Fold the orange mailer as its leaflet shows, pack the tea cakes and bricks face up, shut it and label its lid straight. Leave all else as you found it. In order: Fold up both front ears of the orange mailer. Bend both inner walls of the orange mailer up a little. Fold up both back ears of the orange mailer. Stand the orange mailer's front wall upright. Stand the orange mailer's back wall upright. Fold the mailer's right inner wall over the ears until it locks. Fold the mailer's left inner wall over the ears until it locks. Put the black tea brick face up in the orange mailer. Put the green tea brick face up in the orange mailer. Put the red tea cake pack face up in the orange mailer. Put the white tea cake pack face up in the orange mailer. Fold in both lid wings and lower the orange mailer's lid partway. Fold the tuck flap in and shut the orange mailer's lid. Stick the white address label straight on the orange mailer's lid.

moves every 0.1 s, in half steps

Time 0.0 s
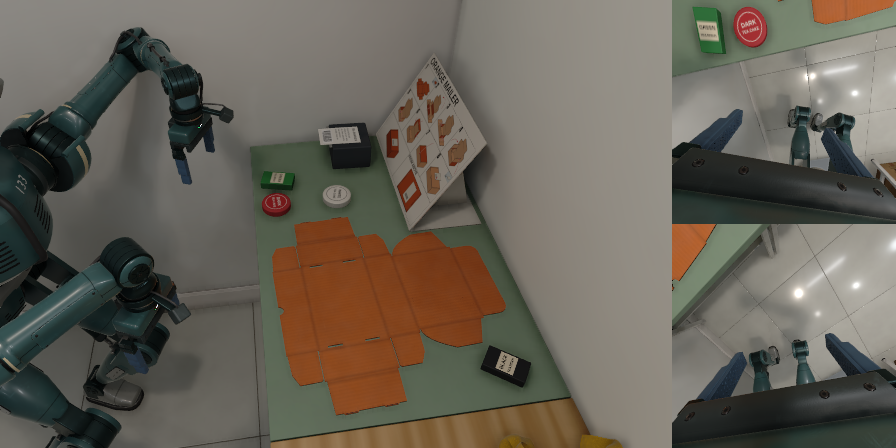C545 R420709384499600500472500404110e366663334 L421696494500600500473500404110e381655555

hold
B503499503
B511496510
B522492520
B533488531
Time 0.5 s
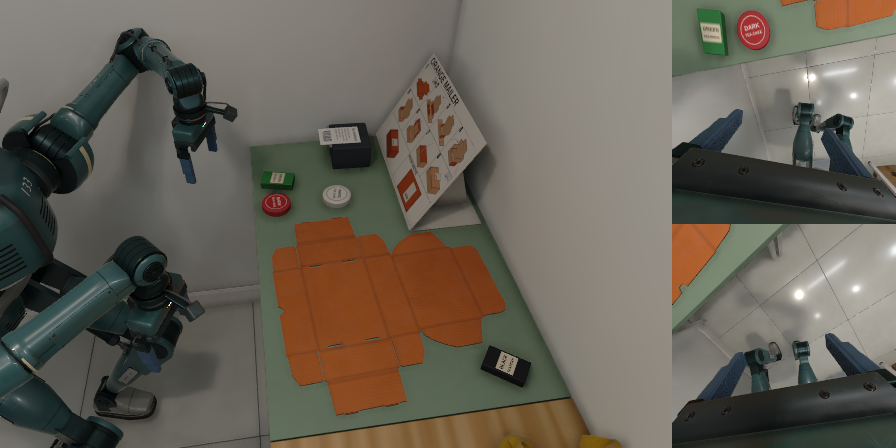C545 R425708385499600500475500403110e373663332 L423696495500600500475500403110e381655555

B542484540
B550482547
B557480552
B562479556
B564478559
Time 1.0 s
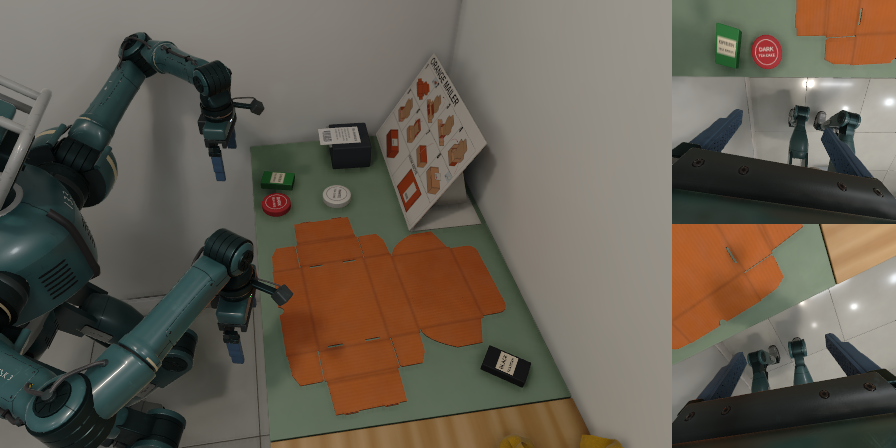C545 R462709390499600500495500400110e416663329 L439696497500600500495500400110e385655549

B563479559
B561479557
B558480554
B552482549
B544485542
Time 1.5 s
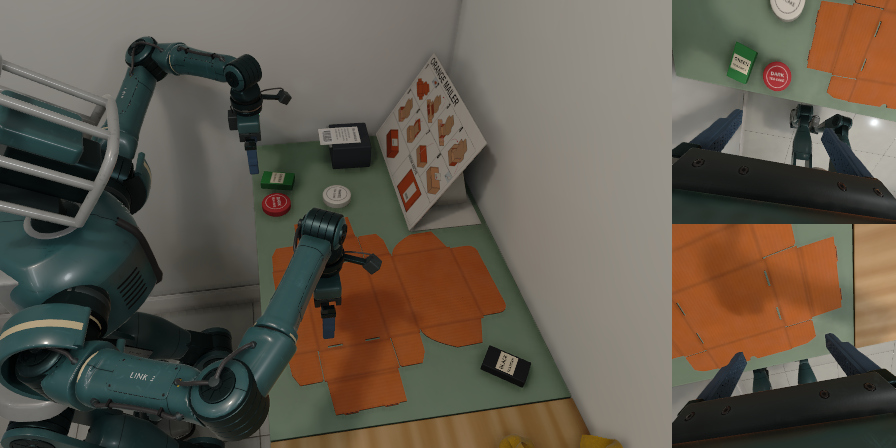C545 R497709403499600500514500401110e465663334 L453696504500600500515500401110e390655543

B534488532
B524491523
B513495513
hold
hold
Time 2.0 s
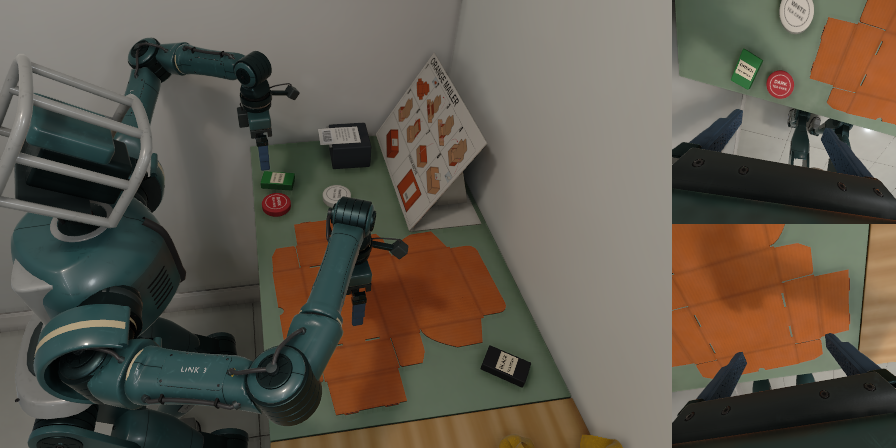C545 R507709409499600499520500402110e482663339 L456696507500600500521500402110e392655542

hold
hold
hold
hold
R490520481500500500460 L508528483500500500460
R479540460500500500460 L516556466500500500460
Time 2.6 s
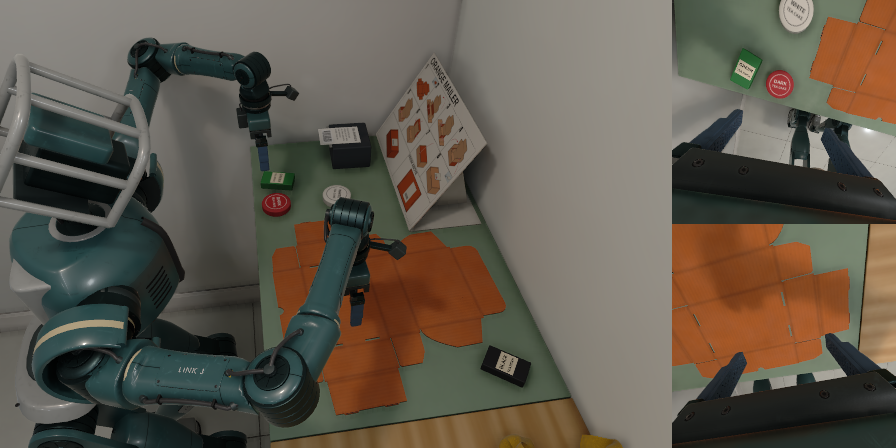C545 R505710408499600499520500402110e482663337 L457698505500600500521500402106e393655542

R474552449500500500460 L519568456500500500460
R474550451500500500460 L519568456500500500460e538506498
R472550453500500500460 L519566459500500500460e544508495
R474550451500500500460 L519568459500500500460e543504493
R474548453500500500460 L519566457500500498460e545500489
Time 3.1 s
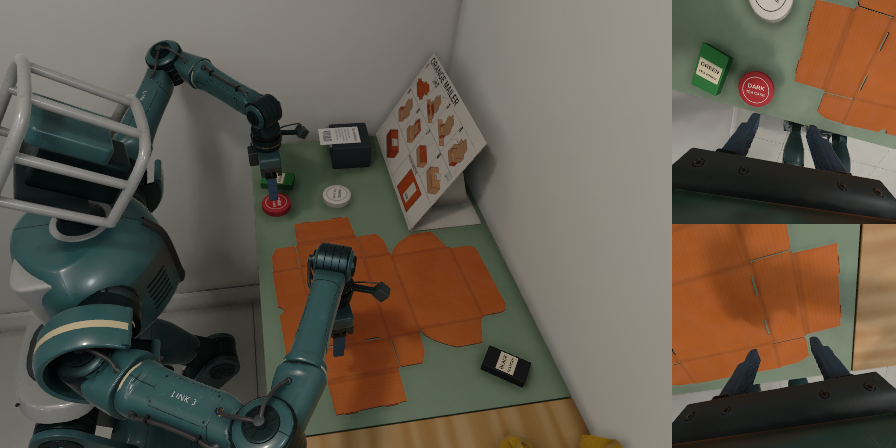C545 R499723394500600500520500402065e478670323 L462716494499600500521501402061e403656540

R474548453500500500460 L519566457500500498460e549500486
R474550451500500500460 L519566457498500498460e552502482
R474550451500500500460 L519566459498500500460
R474550453500500500462 L519566459500500500466
R477550458 L518566462
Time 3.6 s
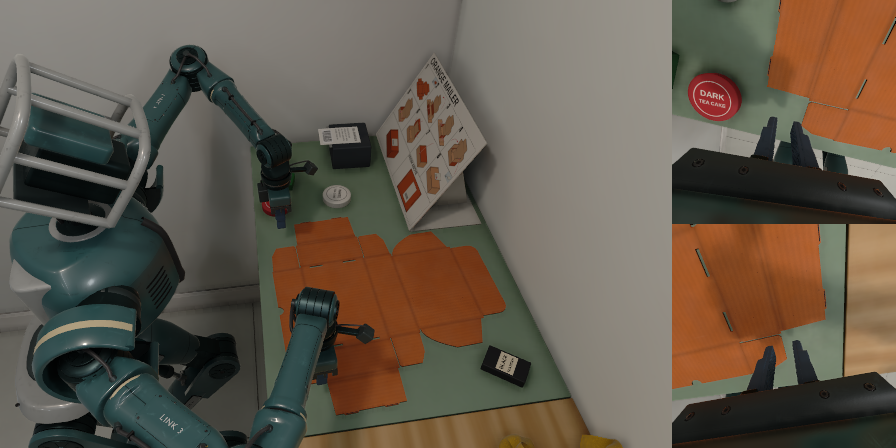C545 R491737382500600500520500402020e470677310 L467734483500600500521500402016e418657535

R484548470 L511558475e539534491
R492542485 L505546489
R497534494 L502536498
R498526498 L502526498
R500518500 L500514500
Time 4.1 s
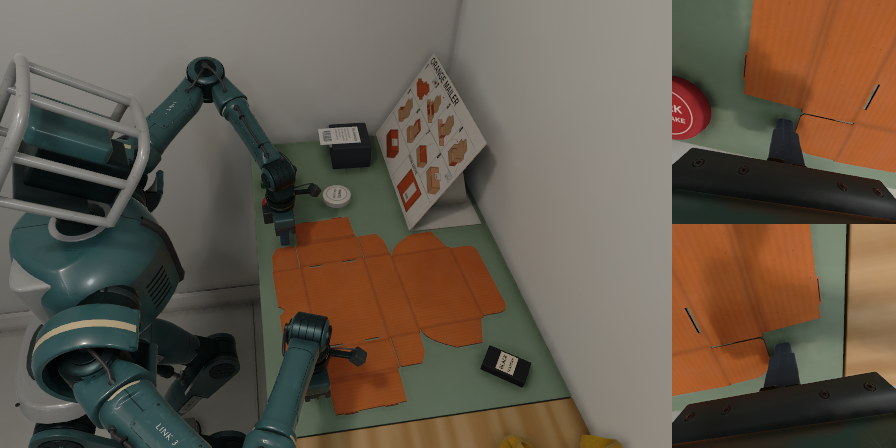C545 R489745378501600500520500402000e468681306 L469745479500600500521500402000e425663534

hold
hold
R498512502 L500506500
R499506506 L498504498
R496504515 L499502492
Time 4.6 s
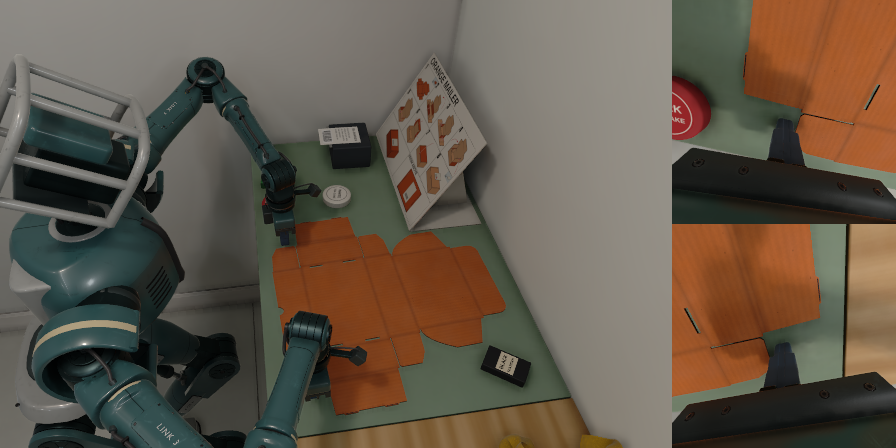C545 R489745378500600499520499402000e468681306 L469745479500600500521500402000e425663534

R494500521 L500500486
R496496521 L500496484
R498490514500500500500 L501490488502500500500
R499478510496500498500 L501478490504500500500
R497468510496500498500 L503470488504500500500
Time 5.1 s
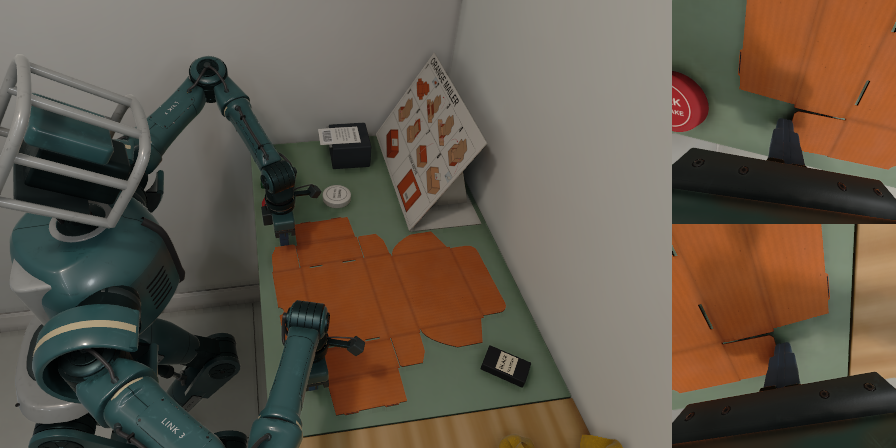C545 R488742381501600497520497402000e470680310 L469742477499600503521503402000e427661532

R498462514496500498500e512476521 L504464483504500502500
R496462519494500499500e515470522 L505460477506500501500
R495462525492498497500e520472532 L507460471508502501500
R495466527490498497500 L506466467510502501500
R493472527490500499500 L506472467510500501500
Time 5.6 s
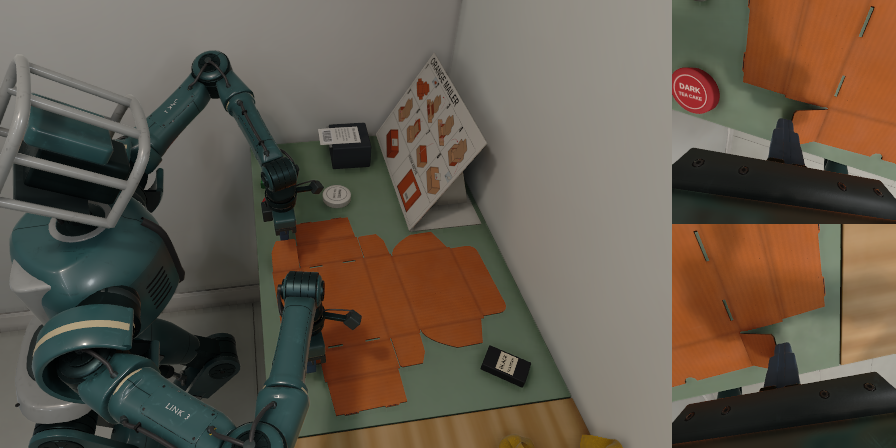C545 R487732385503599488520487403000e475673317 L470732472498599513521513403000e432655526

R495480523494500499500 L507482471504500502500
R499498506510500503500 L503502490488500497500
R502516486529500507500 L497520510471502493500e454526552
R505528475537500508500 L496532521463502492500
R507530475539498508500 L496534521461500492500
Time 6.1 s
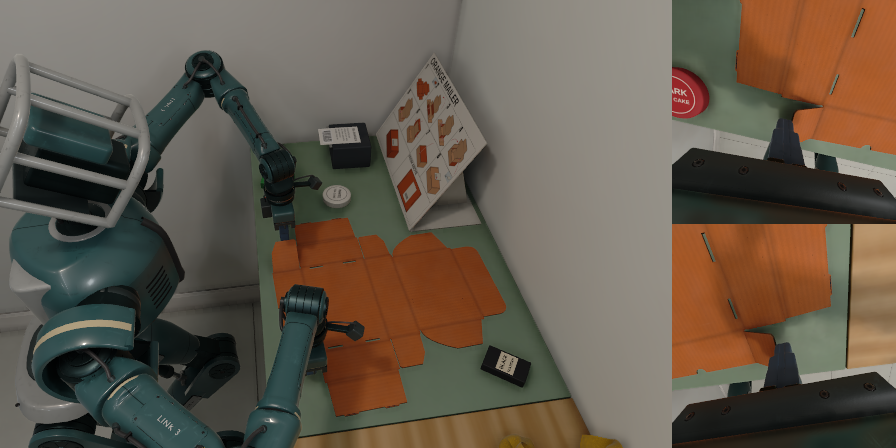C545 R488734383499600505520505402000e471675310 L470734473501600495520495402000e426657531

R507530475539498508500 L495534523459500493500
R505528477537500508500 L495530523461500492500
R504530483537500508500 L496530519463500492500
R503532492537500508500 L499532510463500492500
R500524504531500506500 L504524496469500494500
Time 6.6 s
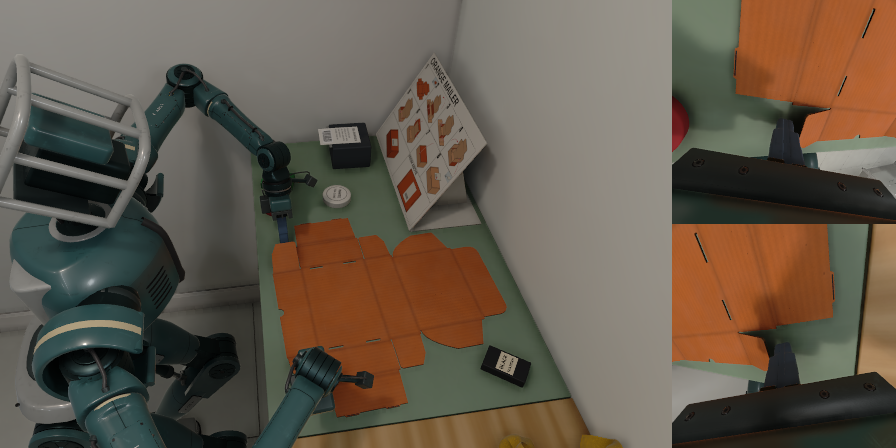C545 R489743379492592539519540410000e455684295 L469743477508592461519461410000e409672543

R496508519525500505500 L504508481475500495500
R495488527523500503500 L505488473477500495500
R493474529521500504500 L507472471477500495500
R492466531515500504500 L506464467483500496500
R490464537 L508464461494500499500e517482494
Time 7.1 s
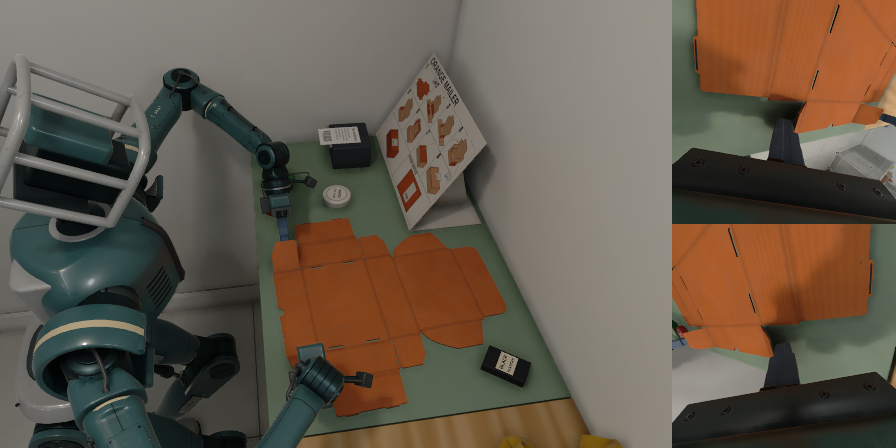C545 R487737387488583554517555418000e453685293 L470737469512583446517444419000e405675544

R491468545496500498500 L509470455504500502500e539470485
R490480550488500497500 L510480450512500503500
R490490553483500496500e556482546 L510492448519500504500
R490500552479500494500e559480558 L510500448523500505500
R488510552473500495500e565478571 L510508448527500505500
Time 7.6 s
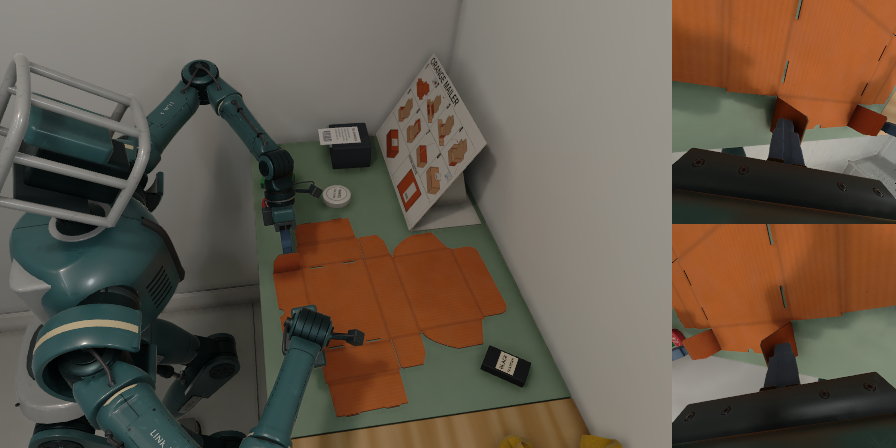C545 R484734400492591541519542411000e465681304 L473734456509591459519458411000e421666537

R489518548471500495500 L511518452529500505500
R491528541471500493500 L510528461529500507500
R494534533471500493500 L506534467529500507500
R495536523473500495500 L505536477527500505500
R499524512475500495500 L503526490525500505500
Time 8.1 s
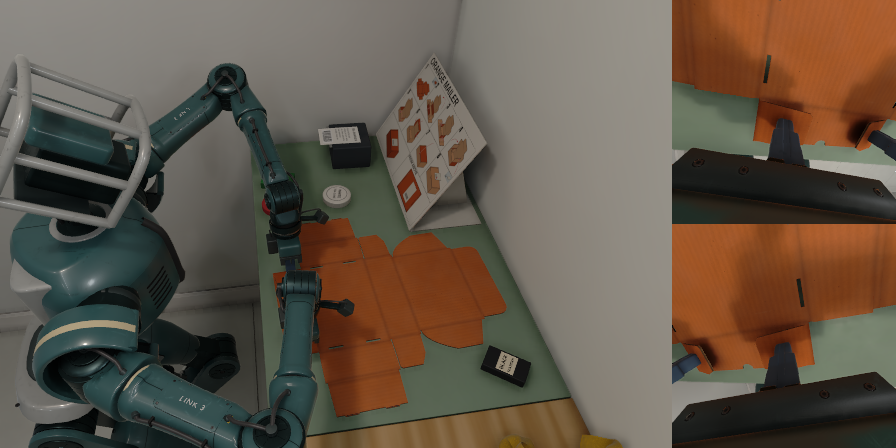C545 R482742409496599516520517404000e479678324 L475742447504599484520483403000e440659520

R503484488483500496500 L497484512517500504500e508474479
R508444461490500497500 L490442539510500503500e469462514
R512438434494500499500 L486438566506500501500e445470543
R516458426494500499500 L482460575506500501500
R510480447 L488480552
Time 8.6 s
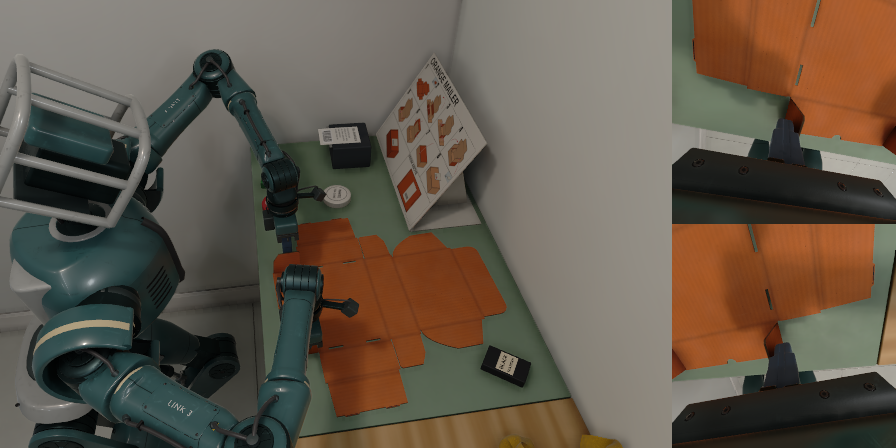C545 R485731395499600507521507402000e476672318 L472731461502600493521492402000e433653523

R504494479 L496492521
hold
hold
hold
hold
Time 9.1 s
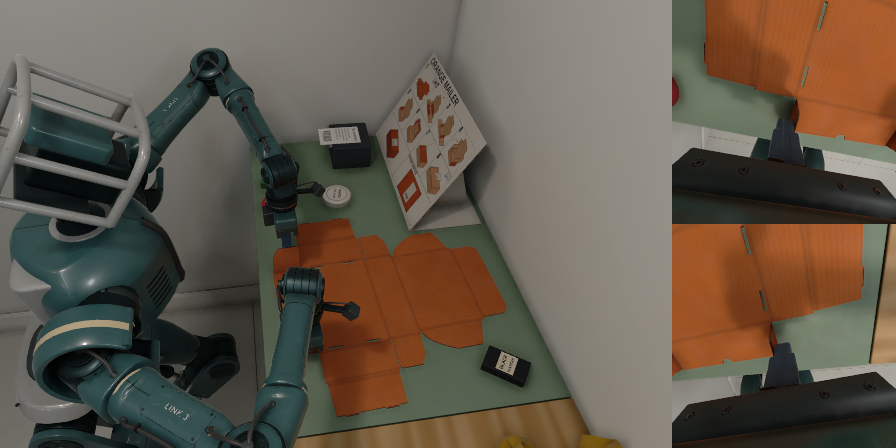C545 R485731394499600507521507402000e474672316 L472731461501600493520493402000e431653525

hold
R533502472496500498500 L517502540504500500500
R566502442492500499500 L535504578508500501500
R578504428492500499500 L544506598508500503500
R576508429492500499500e485500478 L543508596508500503500e482512518
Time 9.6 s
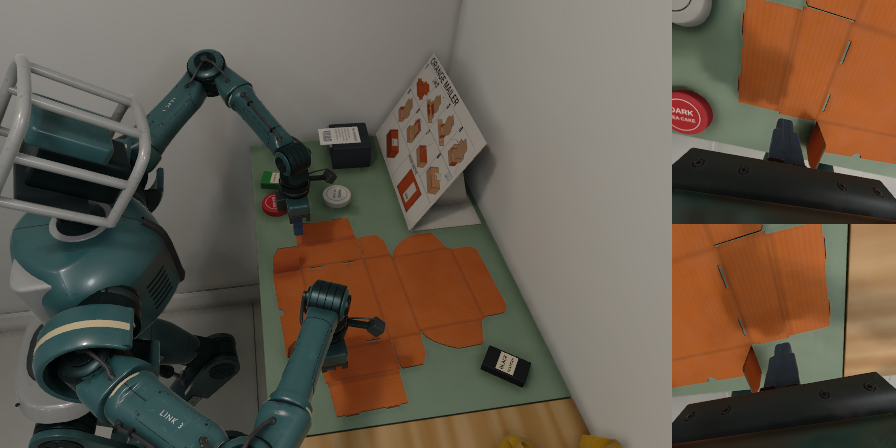C545 R498731383499600502521503402000e472673312 L479732477500600498520498402000e428655529

R577518431494500499500 L541518594e484512516
R575526435 L541526590
R573536435498500498500 L540534588
R568538440 L538538582
R546540458 L525540556
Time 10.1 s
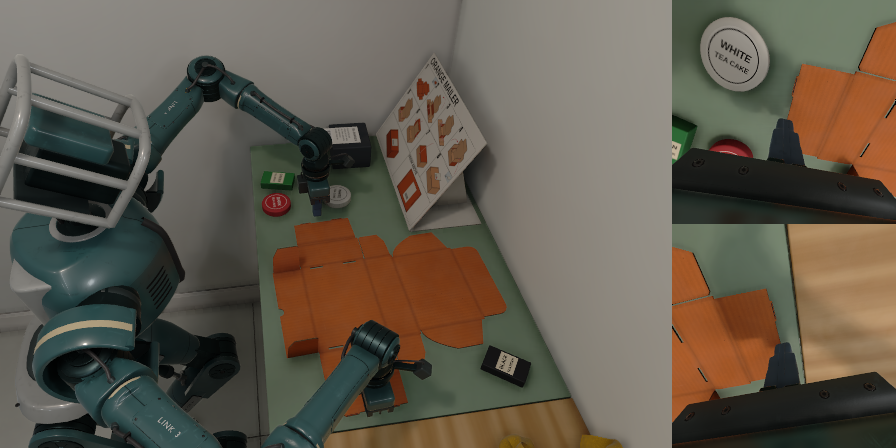C545 R517740366500600500521500402000e470677309 L489740500499600499520499402000e425662533

R524538479 L513540529e503534508
R507534493 L505532509e505530505
R502526500 L500524502
L500512498
R500508500
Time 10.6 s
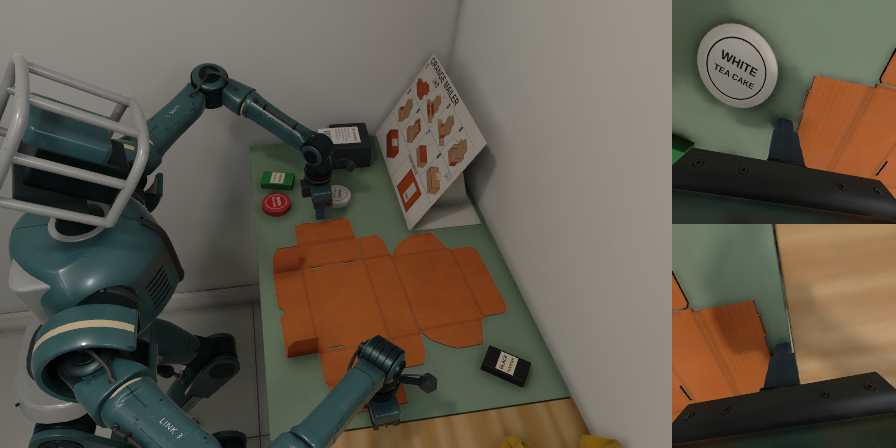C545 R519745365500600500521500402000e470679309 L490745502500600500520500402000e426667534

L500508498
hold
R500506502
R501504508 L503504494500500500500
R502502514 L505500487
R500498520 L508498481
R498494520 L506492483
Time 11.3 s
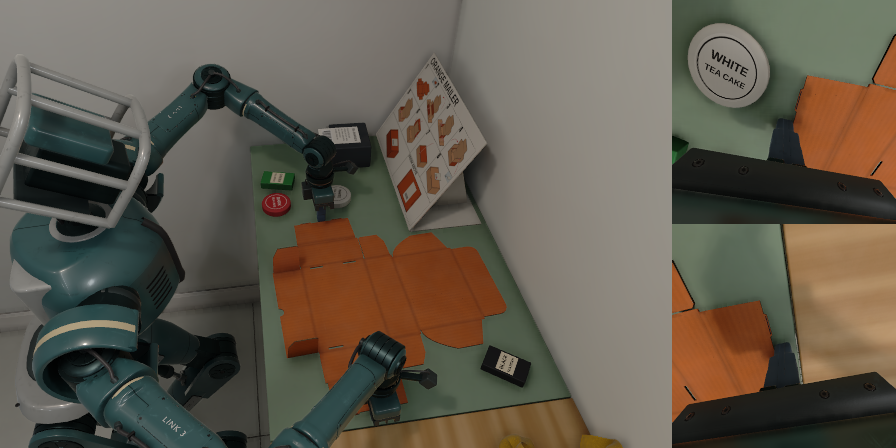C545 R519745367500600500521500402000e471679310 L491745500500600500520500402000e427667533

R498482514 L503482488
R497470510 L501472488
R496462519502500500500 L504462481
R493458525 L505456475
R492456535 L506458467
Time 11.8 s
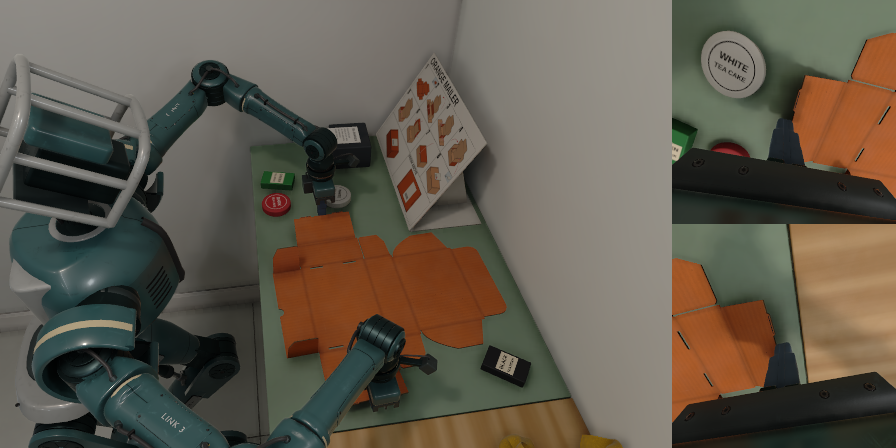C545 R518737370500600499520499402000e472676311 L492736497500600501521501402000e428664532

R491460541 L507462459
R489470548e513480523 L509468453e518478480
R488480550 L510478448
R488488550 L508488451
R490498539 L508498461
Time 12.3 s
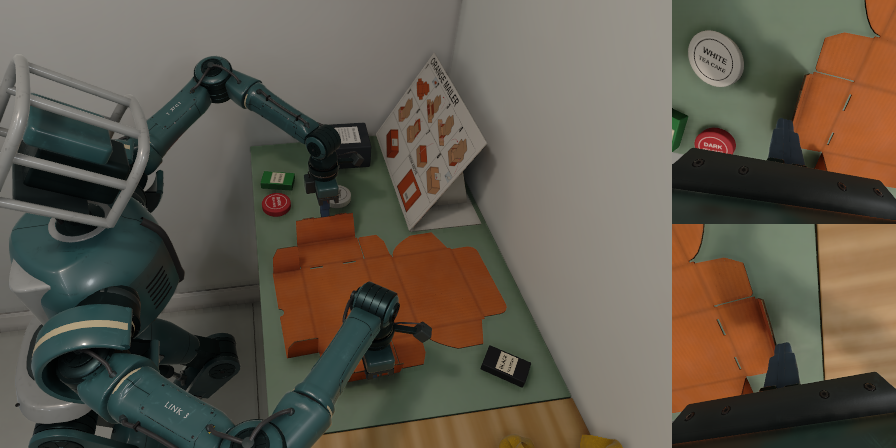C545 R516728380501600500520499402000e475672317 L494728487501600500521500402000e432659528

R498508504 L500508496
R506516465 L492516533
R510518447 L488518554
R510512447 L488512554
R506502465 L492502535e481498512
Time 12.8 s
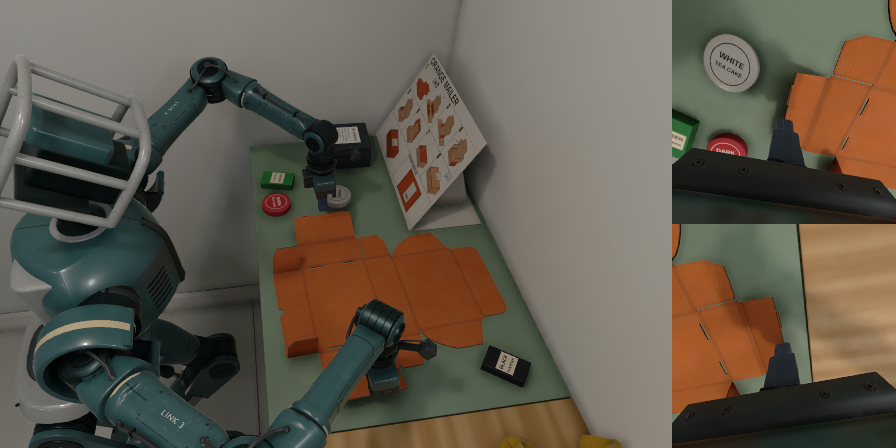C545 R518731371500600500521500402000e472674312 L492731496500600500520500402000e428661531

R502498486
hold
hold
R533500524 L539502489
R566502551 L580502479
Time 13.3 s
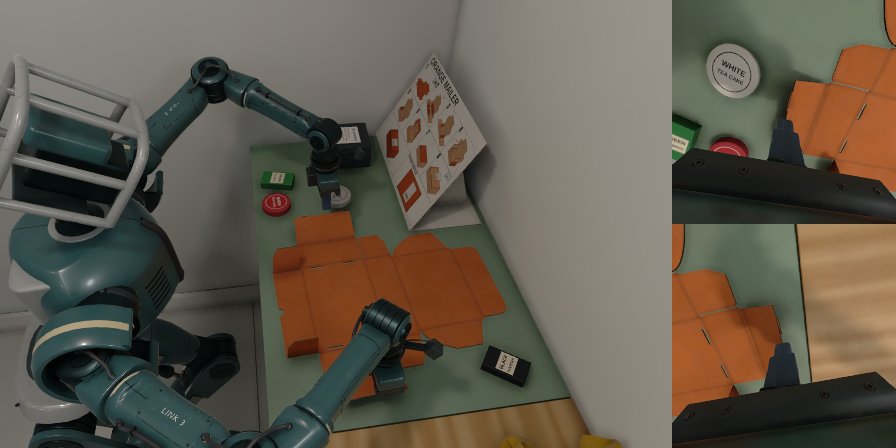C545 R522730374500600500521500402000e473674314 L497731495500600500520500402000e429661530

R582508565 L599508472
R578512563 L596512475
R567532553 L582532478
R555556540 L567556484e554538445
R535562524 L541560491e534532464
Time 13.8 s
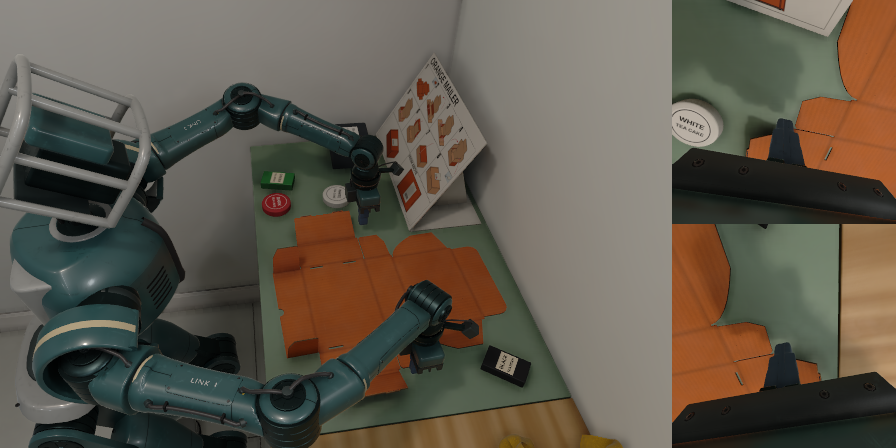C545 R540739387500600500521500402000e484677336 L519739490500600500520500402000e448668514

R515550510 L518548498
R502534502 L504534502
R500524500 L502526502
R500516500 L500514500
L500508500
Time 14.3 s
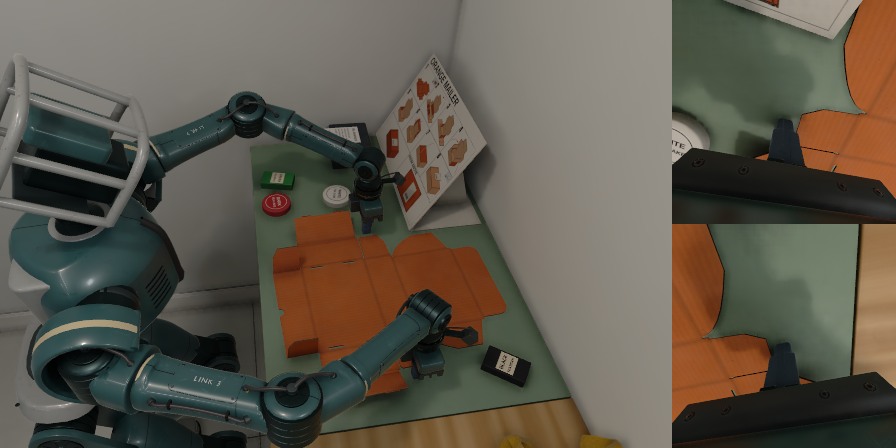C545 R541745388501600500521500402000e485681339 L520745490500600500520500402000e450672511

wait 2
R496504504 L499504494
R493502507500498502500 L501502488500498500500
R491498513 L502498482
R494496517500500500500 L502496480
R498486514498500498500 L501486488502500502500
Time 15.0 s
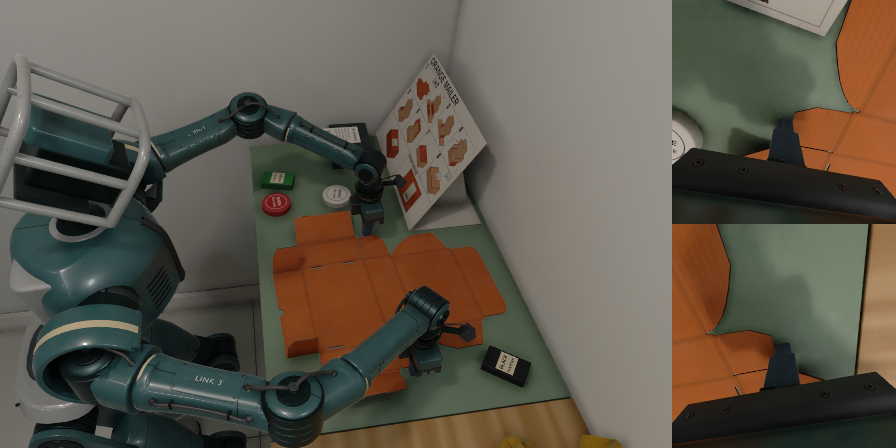C545 R540745390500600500521500402000e485681340 L520745487500600500521500402000e451672510

R497476508496500498500 L501476492504500502500
R495466513496500498500 L502466486504500502500
R496460517494500499500 L504460481506500501500
R495458525492498499500e503472528 L505458475508500501500
R493462529490498497500e504470534 L507462471510500503500e512474464
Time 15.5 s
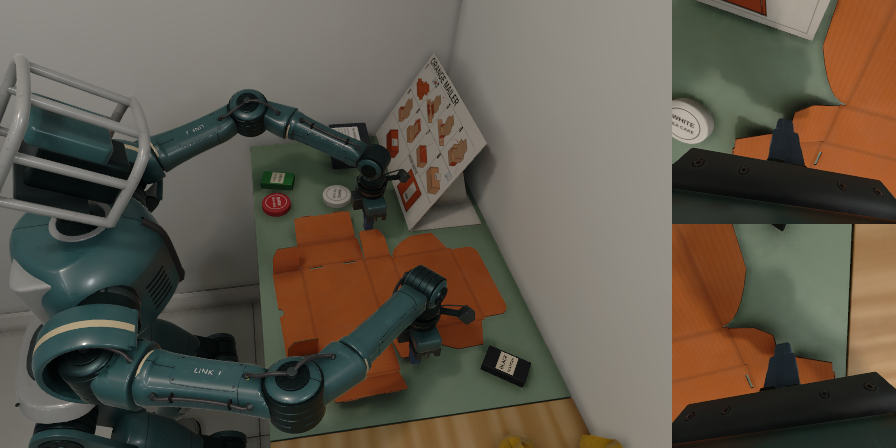C545 R539736392502600493521493403000e485676344 L521736485499600507522507403000e452667506

R492468531490500497500 L506468469510500503500e514478462
R493478529492500499500 L507476471508502501500e510484469
R497496512506498501500 L503496488494502499500
R502512496521498506500 L498512504479500496500
R504526481533500508500 L496526519467500494500
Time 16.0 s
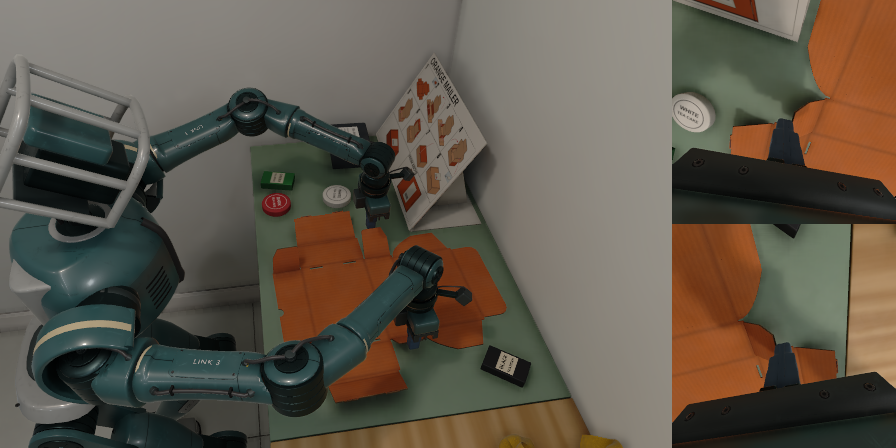C545 R539732396502600493521493403000e485673346 L521732481499600507522507403000e453665504

R506530479537500510500 L494530521461500492500
R505532477539500508500 L495532523461500492500
R505530477539500508500 L495530523463500492500
R504532479537500508500 L496530519463500490500
R503532488537500508500 L499532512463500490500e474542537
